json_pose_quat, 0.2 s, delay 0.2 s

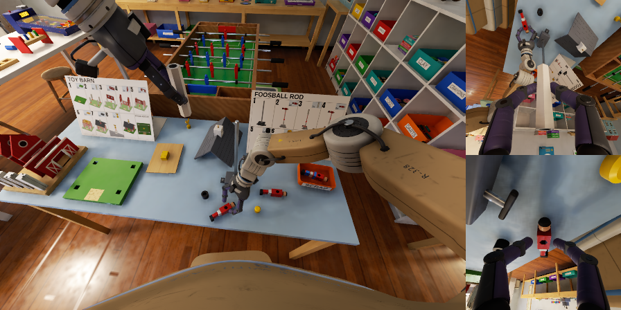R 339 1 38, -21 39 -90, -88 -47 0, 33, tips 0 -26 145, 0 24 146. L 409 88 482, 17 -44 -88, 93 36 0, 15, tips 0 16 146, 0 -15 146. Base. Head -3 52. Camera 95 -3 678, 61 -4 -79, -6 -100 0
{"right": {"position": [0.339, 0.001, 0.038], "rotation": [0.115, -0.836, 0.500, 0.196], "gripper": 0.033, "thumb": [0.000, -0.026, 0.145], "index": [0.000, 0.024, 0.146]}, "left": {"position": [0.409, 0.088, 0.482], "rotation": [0.202, 0.550, 0.799, -0.138], "gripper": 0.015, "thumb": [0.000, 0.016, 0.146], "index": [0.000, -0.015, 0.146]}, "base": [0.000, 0.000, 0.000], "head": [-0.057, 0.912]}

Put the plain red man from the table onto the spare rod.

{"right": {"position": [0.335, 0.008, 0.021], "rotation": [0.116, -0.836, 0.500, 0.193], "gripper": 0.022, "thumb": [0.000, -0.020, 0.146], "index": [0.000, 0.018, 0.147]}, "left": {"gripper": 0.000, "thumb": [0.000, -0.005, 0.136], "index": [0.000, 0.016, 0.129]}}
